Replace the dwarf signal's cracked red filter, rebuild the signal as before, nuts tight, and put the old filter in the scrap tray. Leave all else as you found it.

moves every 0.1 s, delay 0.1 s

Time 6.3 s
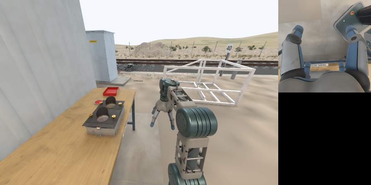C526 R539617385500600500417500444161t500407658i593500658m500593658r407500658e545557314 E466526

hold
R500498500
R500491500e500491500
R500483500e500482500
R500476500e500477500
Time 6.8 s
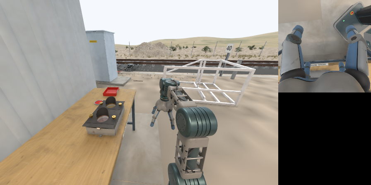C526 R539616385500600500417500444161t500407658i593500658m500593658r407500658e545557314 E466526

R500473500e500478501
R500474500e499479500
R500478500e500479500
R500480500e500479500
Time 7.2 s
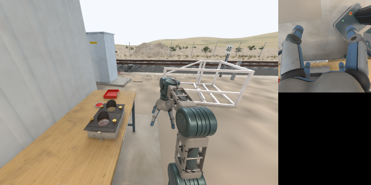C526 R539615385500600500417500444161t500407658i593500658m500593658r407500658e545557314 E466526

R500480500e500479500
R500484500e500479500
R499491500e501484500
hold
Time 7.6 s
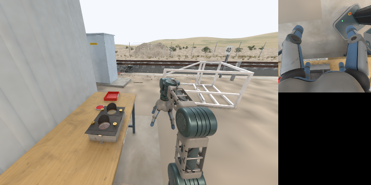C526 R539616385500600500417500444161t500407658i593500658m500593658r407500658e545558314 E466526

hold
hold
hold
hold
B499500496
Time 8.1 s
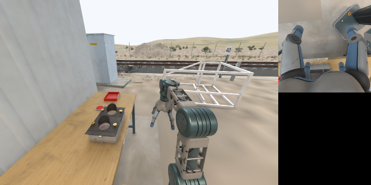C526 R539617385500600500417500444161t500407658i593500658m500593658r407500658e545557314 E466526

B498500487
B497500474
R502500500 B495500462
B493500452
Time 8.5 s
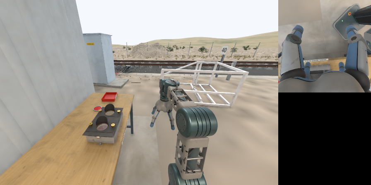C526 R539617385500600500417500444161t500407658i593500658m500593658r407500658e546557313 E466526

B492500443
B491501435
B490501430
R501499499 B490501426
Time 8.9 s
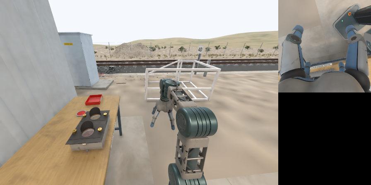C526 R539617385500600500417500444161t500407658i593500658m500593658r407500658e547557312 E466526

B489501424
R500500500 B489501423
B489501425
B490501428
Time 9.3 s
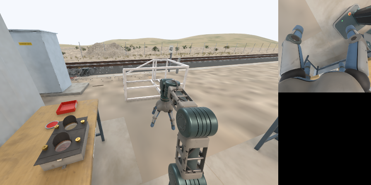C526 R539617385500600500417500444161t500407658i593500658m500593658r407500658e547557312 E466526

B491501433
B492501441
B493501450
R499500500 B494500459
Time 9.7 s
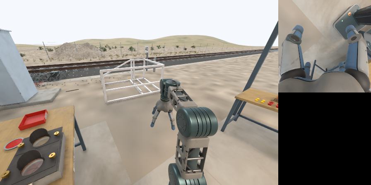C526 R539617385500600500417500444161t500407658i593500658m500593658r407500658e546557313 E466526

B495500469
B497500481
R499500500 B499500492
R498500501 B504500499
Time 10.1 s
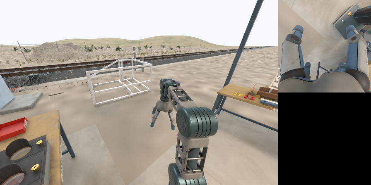C526 R539617385500600500417500444161t500407658i593500658m500593658r407500658e545557314 E466526

B510500501
B517500501
B524500500
B531500500
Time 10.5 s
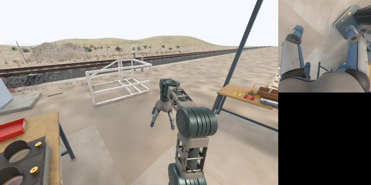C526 R539617386500600500417500444161t500407658i593500658m500593658r407500658e544557315 E466526

B537500499
B542500499
B548500499
B553500500
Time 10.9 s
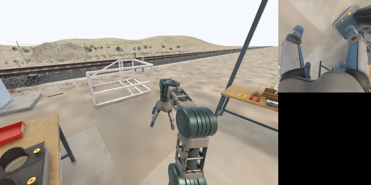C526 R539617386500600500417500444161t500407658i593500658m500593658r407500658e543557316 E466526

B558500500
B562500500
B565500500
B567500501
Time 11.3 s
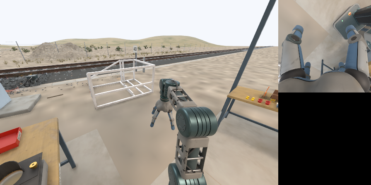C526 R539617385500600500417500444161t500407658i593500658m500593658r407500658e543557317 E466526

B569500501
B571500501
B572500501
B572500500
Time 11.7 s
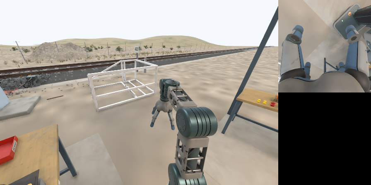C526 R539617385500600500417500444161t500407658i593500658m500593658r407500658e542557317 E466526

B571500500
B569500500
B567500501
B564500501
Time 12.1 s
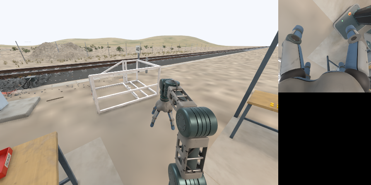C526 R539617385500600500417500444161t500407658i593500658m500593658r407500658e543557317 E466526

B560500501
B556500500
B552500500
B547500500
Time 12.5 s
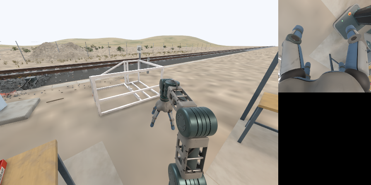C526 R539617385500600500417500444161t500407658i593500658m500593658r407500658e543557316 E466526

B542500500
B536500500
B529500500
B522500501
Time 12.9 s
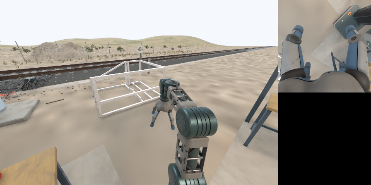C526 R539617385500600500417500444161t500407658i593500658m500593658r407500658e544557315 E466526

B515500500
B508500500
B503500502
B501500507
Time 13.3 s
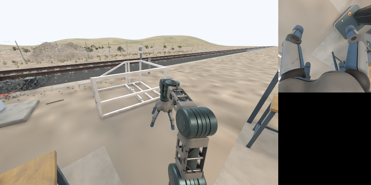C526 R539617385500600500417500444161t500407658i593500658m500593658r407500658e545557313 E466526

B501500516
B502500525
R499500500 B504500533
B505500539
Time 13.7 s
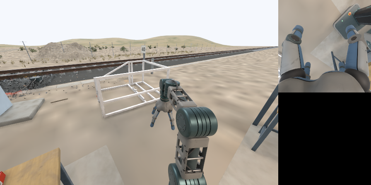C526 R539617385500600500417500444161t500407658i593500658m500593658r407500658e544557314 E466526

R498500500 B506500546
B507501553
B508501559
B508501564
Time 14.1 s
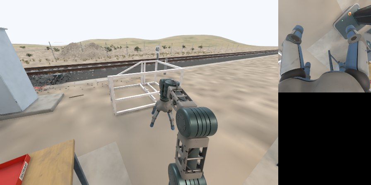C526 R539617385500600500417500444161t500407658i593500658m500593658r407500658e545557314 E466526

B508501568
B509501573
B510501577
B510501579
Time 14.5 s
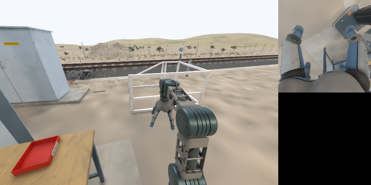C526 R539617385500600500417500444161t500407658i593500658m500593658r407500658e543557315 E466526

R499500500 B510501580
B510501581
B510501582
B510501581
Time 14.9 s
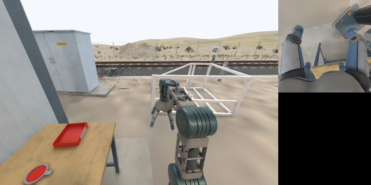C526 R538617385500600500417500444161t500407658i593500658m500593658r407500658e545557314 E466526

B510501579
B510501576
B509501573
B509501570
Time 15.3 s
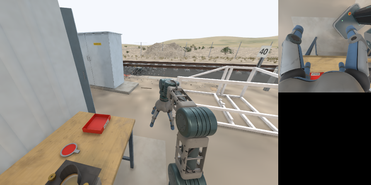C526 R538617385500600500417500444161t500407658i593500658m500593658r407500658e543557315 E466526

B508501565
B507501559
B506501553
R501499499 B506501547
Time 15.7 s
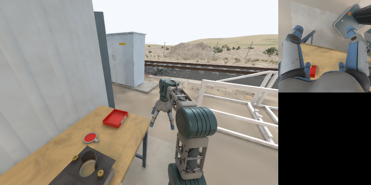C526 R538617385500600500417500444161t500407658i593500658m500593658r407500658e543557314 E466526

R501500500 B505501540
R501500500 B504501532
B503501524
B502501516
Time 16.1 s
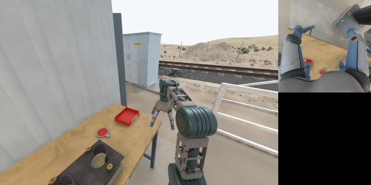C526 R539617385500600500417500444161t500407658i593500658m500593658r407500658e544557314 E466526

R501500500 B501501508
hold
hold
hold
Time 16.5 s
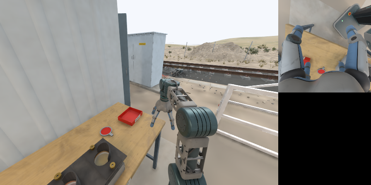C526 R539617385500600500417500444161t500407658i593500658m500593658r407500658e545557314 E466526

B500500500
E510507
E534524
E568548
E598570
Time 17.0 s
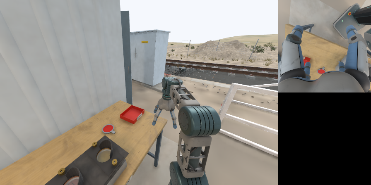C528 R546616384500600500415500447161t500407658i593500658m500593658r407500658e549556312 E468528

E616582
E616583
E599570
E567547
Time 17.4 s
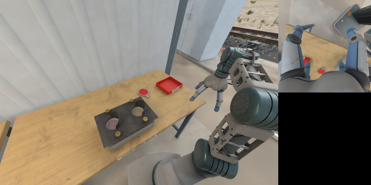C548 R617608344500600500400500495161t500407658i593500658m500593658r407500658e584548280 E497548

hold
hold
hold
hold
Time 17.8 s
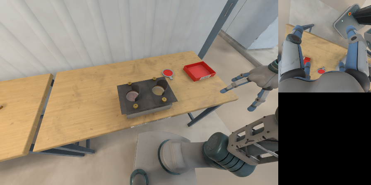C555 R634606324500600500401500513161t500407658i593500658m500593658r407500658e591546267 E507555

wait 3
Ri503500499r497500499
Ri512500494r488500494
Ri519500490r481500490
Ri521500488r479500488
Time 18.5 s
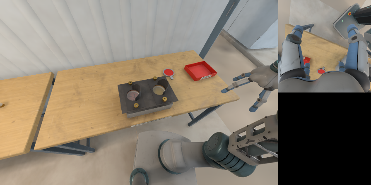C555 R635606324500600500401500513161t500407658i603500653m500593658r397500653e591546266 E507555

Ri518500488r482500488
Ri513500490r487500490
Ri508500493r492500493
Ri505500495r495500495
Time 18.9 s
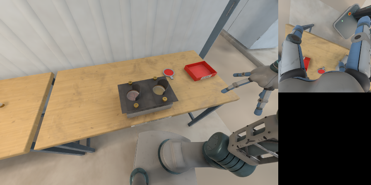C555 R635606324500600500401500513161t500407658i620500642m500593658r380500642e591546266 E507555

Rt500502500m500498500
R492494501500499500500t500512500m500488500
R481486501500496500500
R466488502500493500500t500511500m500489500
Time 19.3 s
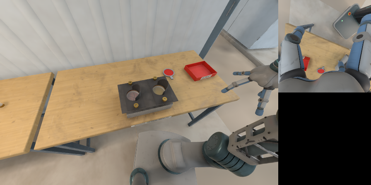C555 R631603324500600500401500510149t500416658i623500639m500584658r376500639e589546265 E507555

R453497503500491500500t500511499m500490499
R446503504500490500500t500511500m500489500
R444504505500490500500t500511500m500489500
R444504504499490500500t500512500m500489500
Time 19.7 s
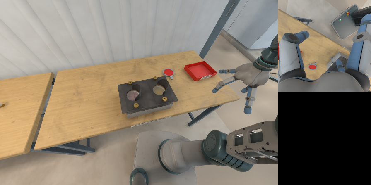C555 R610603326500600501400500497124t500429658i624500639m500572658r376500639e583545258 E507555

R444504504499490500500t500511500m500489500
R445504504499490500500t500504500m500490500
R445504504500489500500t500504500m500496500
R444504504500489501500t500501500
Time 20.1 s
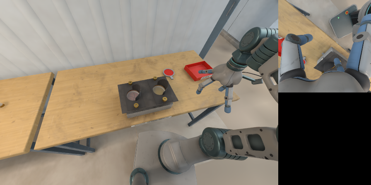C555 R586605327501600500402501482104t500438658i624500639m500561658r376500639e583546255 E507555

R444503504500489501500t500512499i499500501m500485499r501500501
R444503505499490501500t500503500i500500499m500495500r500500499
R444504505500490500500t500499500m500500499
R444505505500489500500i501500499m500506500r499500499
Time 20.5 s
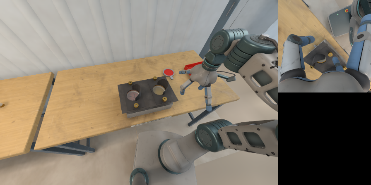C555 R566606329500600500405500469090t500445657i623500639m500554658r377500639e584547258 E507555

R444505505500489500500
R447505505500490501500
R452507504500491501500
R468505502500494501500
